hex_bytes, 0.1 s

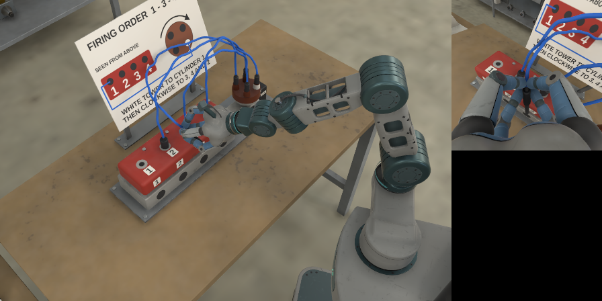R -128 993 867, -79 52 32, 56 41 72, 14, tips 0 -14 154, 12 0 154, 0 20 156, -21 0 156. Base. Camera 1214, -2 78 62, 100 2 0

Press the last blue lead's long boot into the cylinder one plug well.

7E86DC8BA8F68CC8A8FFF800800800800800800800800800800800800800800800
